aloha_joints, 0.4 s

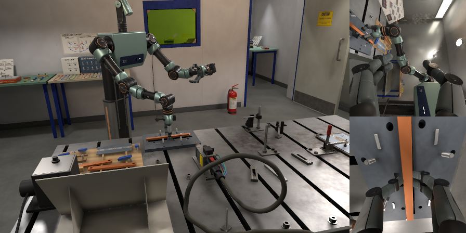R joints 35 -7 50 -4 -87 -133, 588 -169 45, -3 2 -100, -74 67 3, 14, tips 0 -16 145, 12 15 146, -12 15 146. L joints 30 19 74 107 -99 100, 547 145 370, -6 -100 -4, -7 -3 100, 64, tips 0 41 146, 12 -40 147, -12 -40 147. Torso joints 848. Base. Camera 1552 -1293 707, -59 73 -34, 78 62 -4
[0.520, 0.327, 1.296, 1.863, -1.729, 1.753, 0.51, 0.000, 0.041, 0.146, 0.012, -0.040, 0.147, -0.012, -0.040, 0.147, 0.617, -0.117, 0.874, -0.075, -1.514, -2.330, 0.11, 0.000, -0.016, 0.145, 0.012, 0.015, 0.146, -0.012, 0.015, 0.146, 0.848, 0.000, 0.000, 0.000]

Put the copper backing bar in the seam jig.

[0.519, 0.327, 1.297, 1.864, -1.729, 1.753, 0.51, 0.000, 0.041, 0.145, 0.012, -0.040, 0.147, -0.012, -0.040, 0.147, 0.612, -0.115, 0.880, -0.073, -1.509, -2.331, 0.00, 0.000, 0.007, 0.134, 0.012, -0.004, 0.138, -0.012, -0.002, 0.139, 0.848, 0.000, 0.000, 0.001]
